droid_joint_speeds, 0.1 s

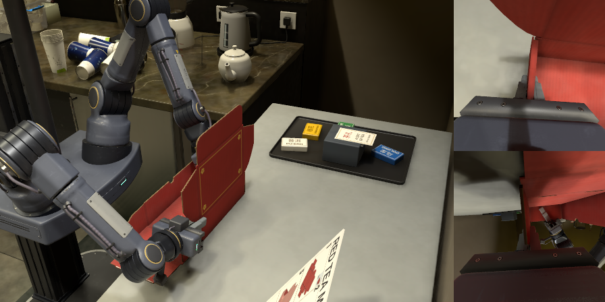R joints 18 52 2 81 55 74 47, 545 -117 69, 6 97 -25, -100 6 1, 3. L joints -25 35 -14 117 -74 15 76, 500 119 22, 48 -4 -88, -6 -100 2, 9. Torso joints 448. Base. Camera 998 -882 796, -38 77 -51, 91 42 -3

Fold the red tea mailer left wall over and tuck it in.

[0.00, 0.00, 0.00, 0.00, 0.00, 0.00, 0.00, 1.00, 0.01, 0.00, 0.01, 0.00, 0.00, 0.01, 0.00, 0.94, 0.000, 0.000, 0.000, 0.00]
